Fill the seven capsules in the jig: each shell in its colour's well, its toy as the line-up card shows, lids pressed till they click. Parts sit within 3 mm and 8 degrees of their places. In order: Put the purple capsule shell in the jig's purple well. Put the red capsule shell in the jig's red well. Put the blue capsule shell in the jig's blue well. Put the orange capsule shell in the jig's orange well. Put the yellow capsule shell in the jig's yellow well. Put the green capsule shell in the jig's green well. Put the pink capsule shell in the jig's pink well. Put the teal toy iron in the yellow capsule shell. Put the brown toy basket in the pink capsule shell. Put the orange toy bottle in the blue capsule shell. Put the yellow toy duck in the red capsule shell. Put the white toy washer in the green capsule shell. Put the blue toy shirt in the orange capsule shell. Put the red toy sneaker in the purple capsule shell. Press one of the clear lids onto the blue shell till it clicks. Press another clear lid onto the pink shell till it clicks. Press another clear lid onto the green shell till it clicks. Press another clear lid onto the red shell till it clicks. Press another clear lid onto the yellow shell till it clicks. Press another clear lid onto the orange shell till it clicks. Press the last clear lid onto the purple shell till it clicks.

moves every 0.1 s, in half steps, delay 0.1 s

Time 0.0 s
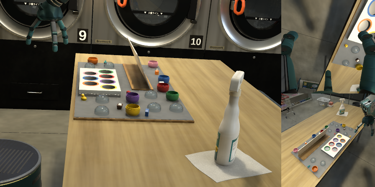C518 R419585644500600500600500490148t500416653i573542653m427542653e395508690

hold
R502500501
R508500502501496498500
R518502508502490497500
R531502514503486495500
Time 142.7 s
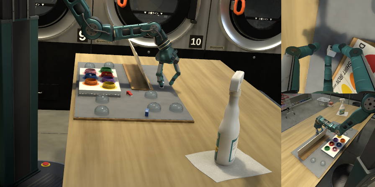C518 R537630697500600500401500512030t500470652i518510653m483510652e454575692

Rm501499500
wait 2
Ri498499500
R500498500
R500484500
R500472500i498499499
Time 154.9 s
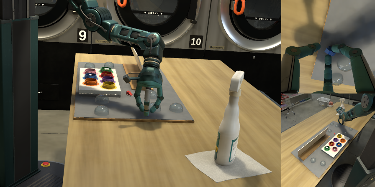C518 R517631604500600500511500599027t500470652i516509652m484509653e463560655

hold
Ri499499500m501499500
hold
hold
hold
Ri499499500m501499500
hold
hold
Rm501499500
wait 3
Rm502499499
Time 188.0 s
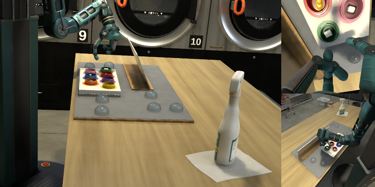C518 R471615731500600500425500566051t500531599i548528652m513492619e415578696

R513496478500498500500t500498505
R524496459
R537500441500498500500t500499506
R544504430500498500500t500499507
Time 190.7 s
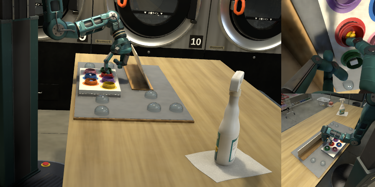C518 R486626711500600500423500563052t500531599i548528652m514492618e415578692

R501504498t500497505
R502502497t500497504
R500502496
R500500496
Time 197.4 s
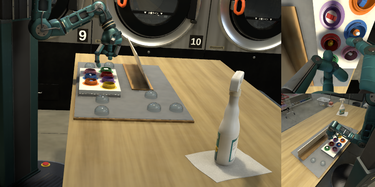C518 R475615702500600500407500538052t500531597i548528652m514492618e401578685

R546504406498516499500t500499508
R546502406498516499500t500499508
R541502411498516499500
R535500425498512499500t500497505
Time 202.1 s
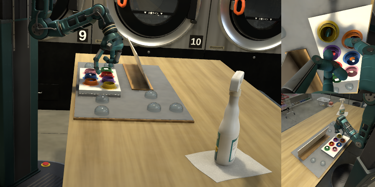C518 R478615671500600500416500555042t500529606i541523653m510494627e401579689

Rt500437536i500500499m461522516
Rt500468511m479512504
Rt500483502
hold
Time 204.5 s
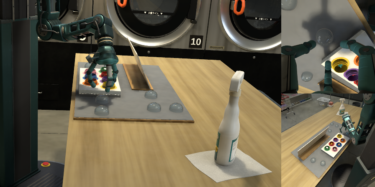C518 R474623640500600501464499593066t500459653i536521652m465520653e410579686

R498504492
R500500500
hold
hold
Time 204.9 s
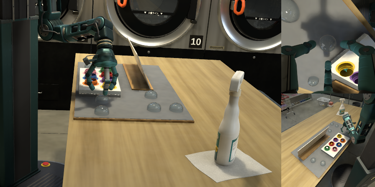C518 R473624636500600500471500596066t500459653i536521652m465520653e412579685

hold
R500520500
R500542500
R500548500
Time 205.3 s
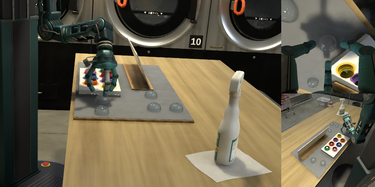C518 R473627637500600500471500596066t500459653i536521652m465520653e412579686

R499542497
R499526497
hold
hold
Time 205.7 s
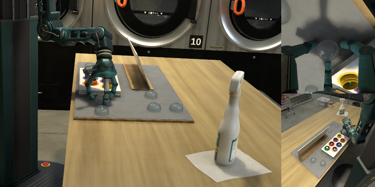C518 R473634636500600500471500596066t500459653i536521652m465520652e411579686

Rt500503500i498499500m502499500
R500500500500500500500t500505500i496497500m504498500
Rt500505500
Rt500505500i496497500m504497500
Rt500505500i496497500m504497500
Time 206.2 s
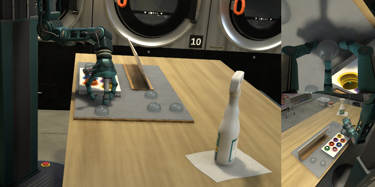C518 R473634636500600500471500596059t500463653i533519653m467519652e411579686

Rt500505500i496497500m504498500
Rt500506500i496497500m504497500
Rt500500499i500500499m504497500
Rt500505498i493496498m506497498
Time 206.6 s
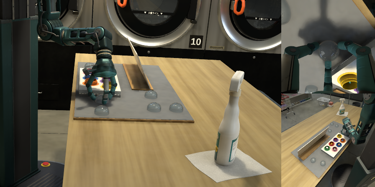C518 R473634636500600500471500596051t500467653i530517653m470517653e411579686

R500502500t500510496i487492495m512493495
Rt500515495i482489493m517490493
hold
R500496500
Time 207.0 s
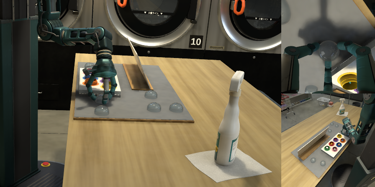C518 R473634636500600500471500596049t500468652i529517652m472516652e411579686

R500476504m515491494
R497454512500496500500
R488442537500490500500
R478440564500484500500
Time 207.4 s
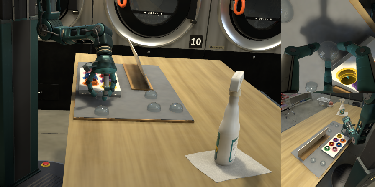C518 R473630637500600500471500596047t500469652i528516652m473515652e410579686

R473446581500480500500
R469456588502478501500
R468468593502478501500
R470476594502476501500
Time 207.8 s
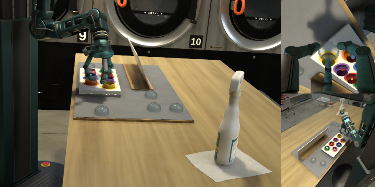C518 R468617653500600499457501590047t500469652i528516652m473515652e400578690

R469486596502476501500
R468496597502476501500
R468508597503476499500
R469514591503476499500
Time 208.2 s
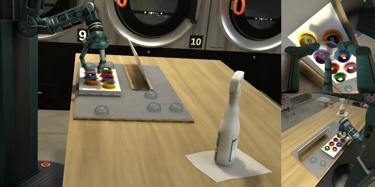C518 R461614674500600499442501581047t500469652i528516652m473515652e388576687

R475516574502480501500i484490494
R482516554502484501500i484489494
R490512529i485489494
Ri485489494
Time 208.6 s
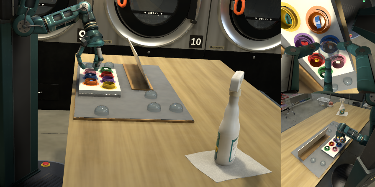C518 R455617690500600499430501572047t500469652i528516652m473515652e384575678

Ri485489494
Ri485489494
R500502500i485489494
R502514501i485489494
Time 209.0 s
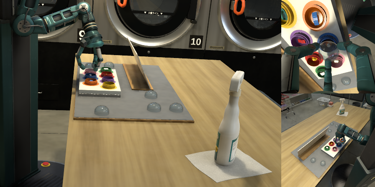C518 R455617691500600500430500571047t500469652i528516652m473515652e384575677

R503526502i485489494
R503530502i485489494
R502526501i485489494
R500516500i485489494
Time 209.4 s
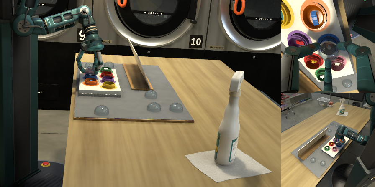C518 R455621691500600500430500571047t500469652i528516652m473515652e384575677

Ri485489494
Ri485489494
Ri485488494
R500502500i485488494
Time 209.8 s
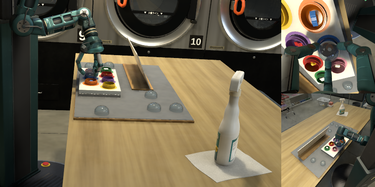C518 R455623691500600500430500571047t500469652i529517652m473516652e384575677

R500490500i485488494
R500476500i485488494
R502468501i485488494
R500472500i485488494
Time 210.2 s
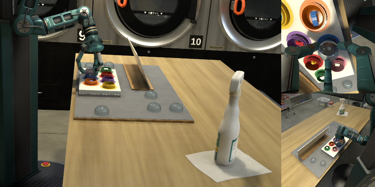C518 R455621691500600500430500571048t500469652i529517652m472516652e384575677

R500484500i485488494
R500494500i484488494
R500498500i484488494
Ri484488494
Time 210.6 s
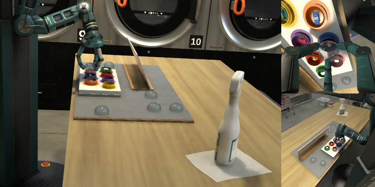C518 R455617691500600500430500571048t500469652i529517652m472516652e384575677

R500502500i484488494
R500514500i484488494
R500526500i484488494
R500530500i484488494
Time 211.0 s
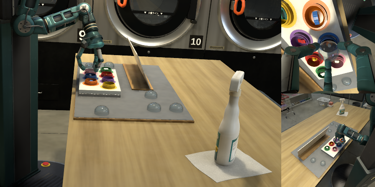C518 R456619691500600500430500571048t500469652i529517652m472516652e384575677

R500528500i484488494
R498518499i484488493
Ri484488493
Ri484488493
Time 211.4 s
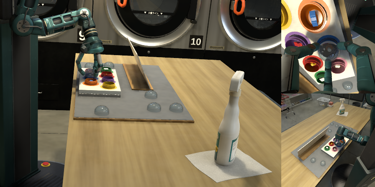C518 R455624691500600500430500571048t500469652i529517652m472516652e383575677

Ri484488493
Rt500516495i481486492m520489492
R500502500t500522491i473481486m528484486
R500506500t500523491i472481485m529484485
R500510500i471481485
R500514500i472481485
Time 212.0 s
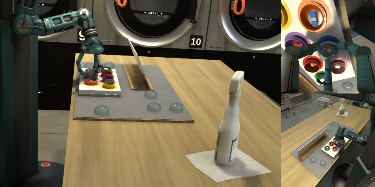C518 R455624691500600500430500571047t500469652i529517652m472516652e383574677

R500518500i472481485
R500522500i472481485
R499522502t500523490
R499524502
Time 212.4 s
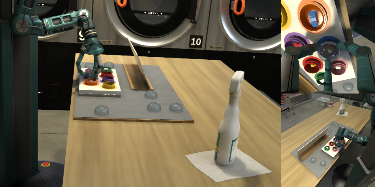C518 R456625691501600500430501571047t500469652i529517651m473516651e383574677

hold
hold
R499510502
R499500502
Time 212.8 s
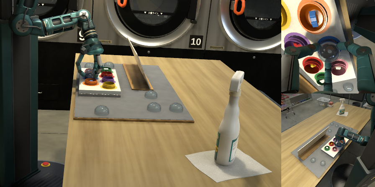C518 R456625691501600500430501571047t500470651i529517651m473516651e383574677

R499492502
R499488502
R499488502
R500494500
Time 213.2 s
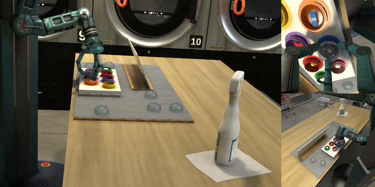C518 R455623691500600500430500571047t500470651i529517651m472516652e383575677

hold
hold
R500510500
R500516500
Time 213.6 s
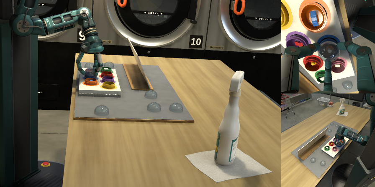C518 R456623691500600500430500571047t500470651i529517651m472516652e383575677

R500512500
hold
hold
Rt500512496i484491494m515491494
Rt500501500i499500500m501500500
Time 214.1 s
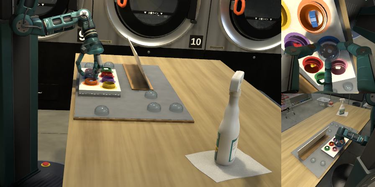C518 R456625691500600500430500571047t500470651i529517651m472516651e383574677

Rt500499500i501500500m499500500
Rt500499500i501500500m499501500
Rt500498500i501501500m499501500
Rt500498500i502501500m498501500
R500502500t500492500i505503500m494503500
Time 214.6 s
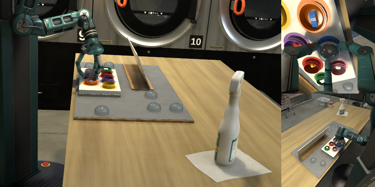C518 R456625691500600500430500571053t500467652i532518652m470517652e383575677

Ri505503500
Ri503502501
Rt500498501m498501501
R500486500500498500500
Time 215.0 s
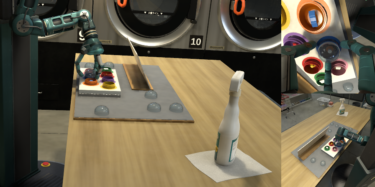C518 R456625691500600500430500571065t500460652i536521652m465520652e383574677

R500462500
R502454513500492500500
R502464536500478500500
R501480557500468500500
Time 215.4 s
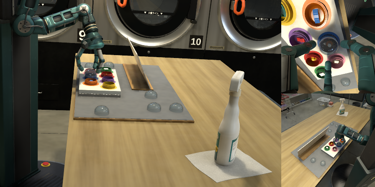C518 R456618693500600500426500568066t500459653i536521653m464521653e384575677

R499492564500466500500
R497500568500466500500
R494504569502464501500
R491506569502464501500
